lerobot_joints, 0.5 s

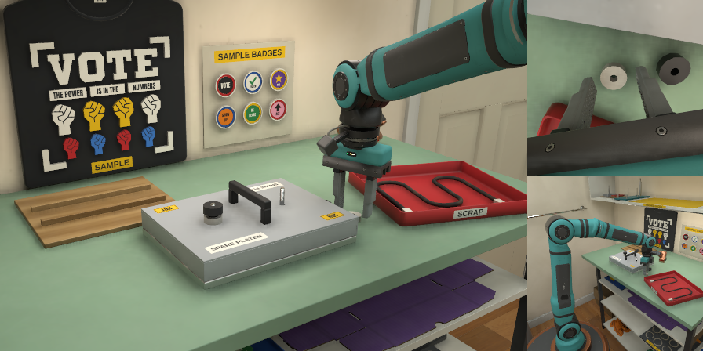R joints 9 2 110 0 68 58, 643 -92 26, 0 1 -100, 92 38 0, 46. Camera -69 590 432, 78 -53 -34, -56 -83 2
{"j1.pos": 9.1, "j2.pos": 1.5, "j3.pos": 110.2, "j4.pos": 0.3, "j5.pos": 68.1, "j6.pos": 58.1, "grip.pos": 42}

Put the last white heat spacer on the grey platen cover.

{"j1.pos": 9.0, "j2.pos": 1.6, "j3.pos": 111.4, "j4.pos": 0.1, "j5.pos": 66.5, "j6.pos": 58.3, "grip.pos": 42}
